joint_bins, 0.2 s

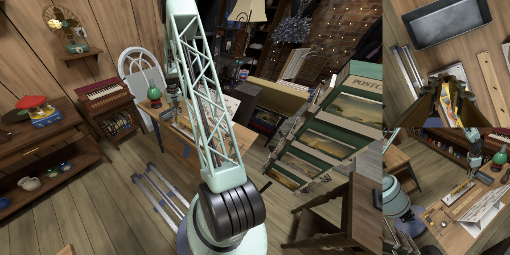R joints 30 47 101 0 32 -1, 717 -401 887, 0 0 -100, -49 -87 0, 16. Torso joints 165. Base. Camera 34 150 1598, 48 -53 -70, -74 -67 0

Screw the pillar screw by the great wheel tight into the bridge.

128 128 129 128 127 67 23 128 128 128 128
